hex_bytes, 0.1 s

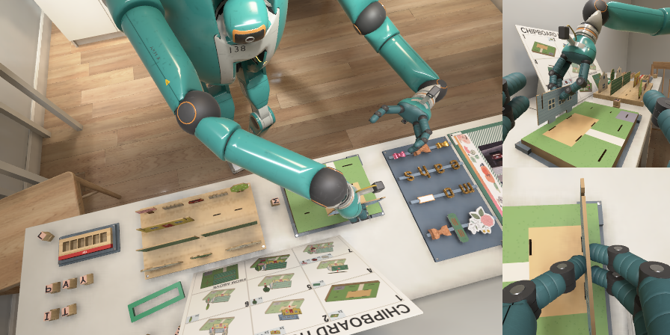R 251 633 135, 54 84 4, 21 -9 -97, 0, tips 0 -7 145, 12 8 146, -12 7 146. L 357 575 315, -71 -18 -68, -70 4 71, 105, tips 0 61 146, 12 -61 146, -12 -60 146. Base. Camera 1524, -3 93 36, 100 3 0

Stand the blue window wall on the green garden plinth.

7F47FC817800800800FFB8008008008008008008008008008008008008008008002AC800800800800800800800800800800800800
